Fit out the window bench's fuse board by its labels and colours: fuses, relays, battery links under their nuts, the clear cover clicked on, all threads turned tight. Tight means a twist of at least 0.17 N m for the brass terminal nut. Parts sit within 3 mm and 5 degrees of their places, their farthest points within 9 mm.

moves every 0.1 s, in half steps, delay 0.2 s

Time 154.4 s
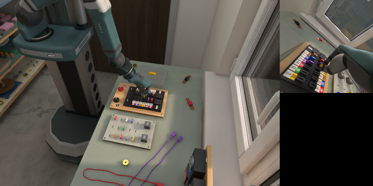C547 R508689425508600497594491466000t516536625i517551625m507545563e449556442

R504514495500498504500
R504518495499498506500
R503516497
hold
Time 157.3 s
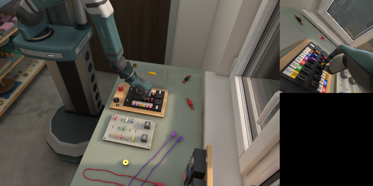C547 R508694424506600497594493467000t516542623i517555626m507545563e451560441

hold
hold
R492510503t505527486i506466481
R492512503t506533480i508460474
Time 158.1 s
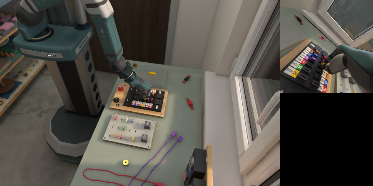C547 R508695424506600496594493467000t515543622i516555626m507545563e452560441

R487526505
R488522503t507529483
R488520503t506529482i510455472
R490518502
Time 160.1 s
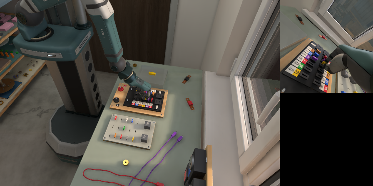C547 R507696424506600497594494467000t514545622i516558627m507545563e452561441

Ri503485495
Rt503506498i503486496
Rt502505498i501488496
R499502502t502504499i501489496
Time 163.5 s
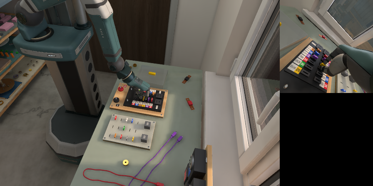C547 R505696425506600496594493467002t514535623i516559626m507545566e452560441

Rt501501501m500499505
Ri500499500m500501504
Rt501500500m499501503
Rt500505500i501494500m499500504
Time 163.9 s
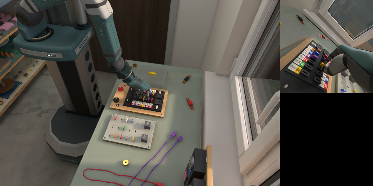C547 R505696425506600496594493467001t515535624i515560626m507544570e452560441

Ri501494500
Rt500499500i501493500
R502500501t500503499i500497499
Rt501507498i501494498m500500499
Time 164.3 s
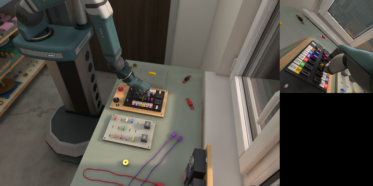C547 R505695425506600497594493467000t515537625i516556626m506544574e452560441

R502498501t501512497i501493497m501500497
Rt502513496i502492497
Rt502513496m500500497
Ri501492497m500500497
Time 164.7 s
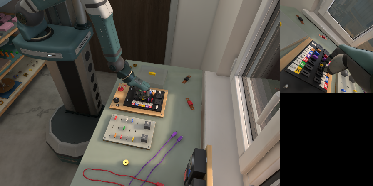C547 R506695425506600497594493467000t515536625i517553625m506544572e451560441

Rm500500497
R504494500m500500497
R505488498m500500497
R503484499
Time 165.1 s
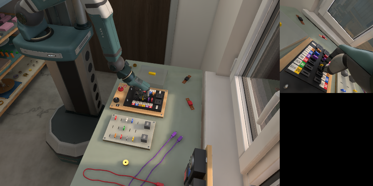C547 R506695425506600497594494467000t515537625i517552625m506544569e451560441

R503482499m500500497
R507484499499500497500
R510490498
R507494499499500497500m500501498
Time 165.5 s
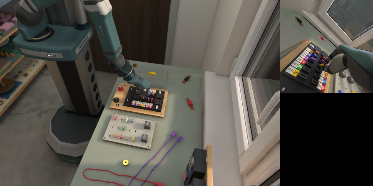C547 R507692424506600496594493467000t515538624i516553625m506544565e450558441

hold
hold
hold
R501504498501500503500
R501510498501500507500
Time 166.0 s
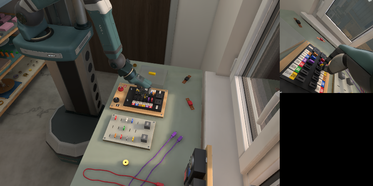C547 R508691424508600496594491468000t515538624i516553625m506545563e450557441

R501512498501500507500
R501510498502500505500
hold
hold
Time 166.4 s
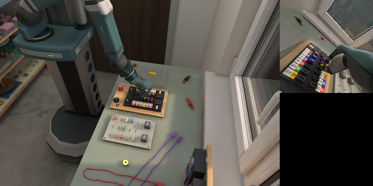C547 R508692424504600497595495468000t515538624i516553625m506545563e450558441

hold
R499502502
R499504502
R497506501
R498506499
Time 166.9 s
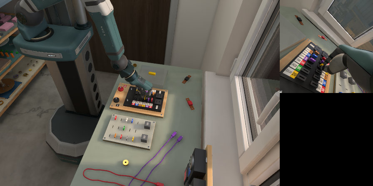C547 R508694424503600498595496468000t515538624i516553625m506545563e451558441

hold
hold
R497506501t502513496i502489496
R497510501t503520492i503482492
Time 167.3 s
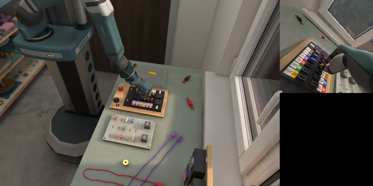C547 R508694424503600497594496467000t515538624i516553625m506545563e451559441

Rt503522491i504479491
R497508501500500500500i502479490
Ri501478489
Rt504520492i502478490
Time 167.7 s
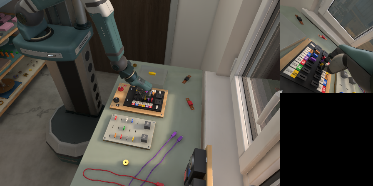C547 R508694424503600497594496467000t515540624i519554626m506545563e451559441

Rt505525488i504474486
R496510500t508537478i508462475
R495512502t508540476i508460472
R493512501t509540475i509459471
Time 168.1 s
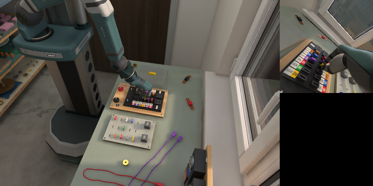C547 R508695424504600497594495467000t514541623i517553625m506545563e451560441

R493514501
R493516501t510540474i510458470
R493516501
R490520502
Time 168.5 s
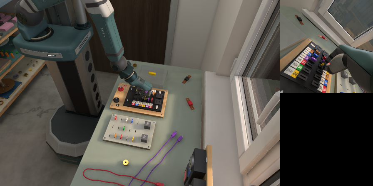C547 R508695424504600497594495467000t514542623i517554626m506545563e451560441

R488524501
R488528503t508538475i510455468
R488528503
R490526502t508533478
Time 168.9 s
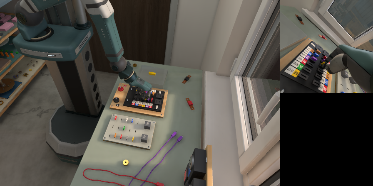C547 R507696424505600497594494467000t514547621i516558626m506545563e452560441

hold
R496518500
R498510499
hold
hold
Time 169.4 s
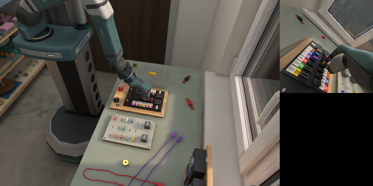C547 R507696424505600497594494467000t513550620i516560627m506545563e452561441

hold
R498506499t506527484i509455473
R500504500t505522488i507460478
Rt505519491i507464482
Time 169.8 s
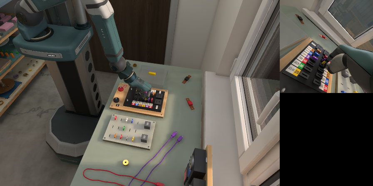C547 R507696424504600497594495467000t514549620i516560627m506545563e452561441

Rt505517491i506467484
Rt504517492i505470486
Rt504516493i505471487
Rt504513495i504474490
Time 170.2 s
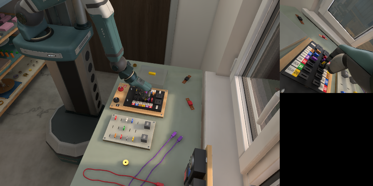C547 R507695424504600497594495467000t513547621i516559627m506545563e452560441

R498504499t504510496i504478491
R500502500t503508497i502480493
Rt501507497i498483493
Rt505505499i494489496
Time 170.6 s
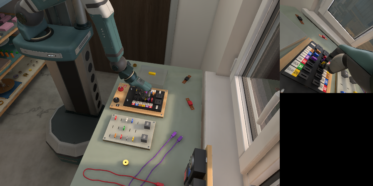C547 R507695424504600497594495467000t515546622i520558627m506545563e452560441

Rt510504500i499491497
R500500500t512506499
Rt511506498i501492497
Rt509505499i501493498
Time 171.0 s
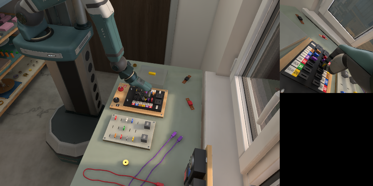C547 R507695424503600497594496468000t508544622i516555626m506545563e452560441

R500500500t508504499i501494498
Rm500500501
R500498500t504504499i501494498
Rt502504499m500499502
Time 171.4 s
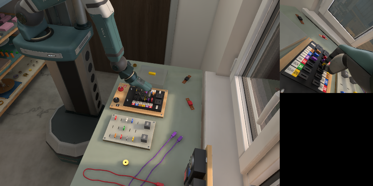C547 R507695424503600497595496468000t513541623i516556626m506545563e452560441

R500498500m500499502
R500498500t501504499m500499502
Ri501495499m500500502
Rt501504499
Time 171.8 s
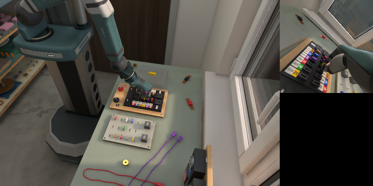C547 R507695424503600497595496468000t515540624i516556626m506544565e451560441

hold
R497500501
R495498502i500495498m500500501
R494498504
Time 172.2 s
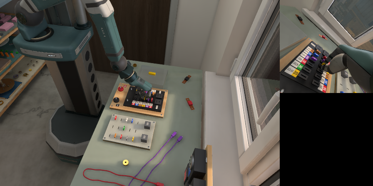C547 R507695424503600497594496468000t514540624i517556627m506544567e451560441

R494500504
R494502504
R495504502
R497504501
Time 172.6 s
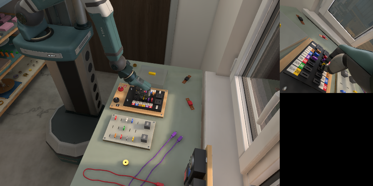C547 R506695425503600498595496468000t514539624i516556626m506544568e451559441

hold
R500502500
hold
hold
Rt500502499i500498499
